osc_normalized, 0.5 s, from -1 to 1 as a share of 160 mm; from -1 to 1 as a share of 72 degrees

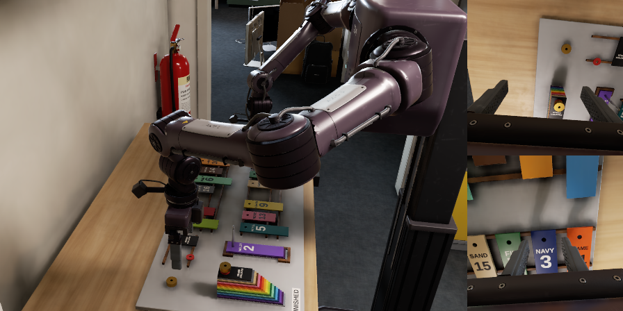R 360 -383 790, 0 0 -100, 2 -100 0, 48. L 466 265 935, 0 0 -100, 2 -100 0, 110. Base. Camera 262 1047 1632, 11 -86 -50, -99 -14 3

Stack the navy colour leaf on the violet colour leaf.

[0.000, 0.011, -0.047, 0.000, 0.000, 0.000, 0.13, 0.000, 0.000, 0.000, 0.000, 0.000, 0.000, -1.00, 0.000, 0.000, 0.000]
